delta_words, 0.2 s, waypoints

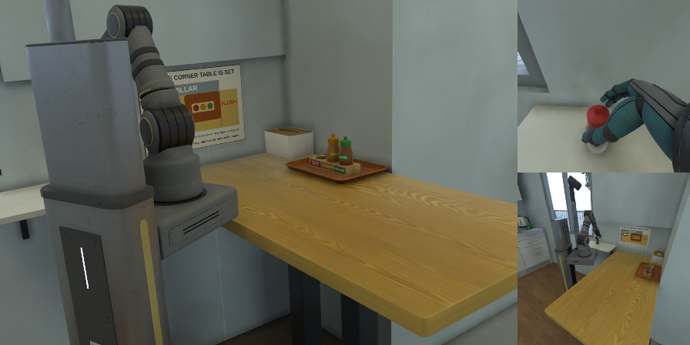R -621 315 1474, -64 75 -15, -23 0 97, 58, tips 13 4 105, 18 75 106, 4 74 106. Base. Camera 414, -2 26 96, 100 6 0

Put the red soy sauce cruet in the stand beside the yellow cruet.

R right 0 close 8t500504500i500496500m500495500 B500500500
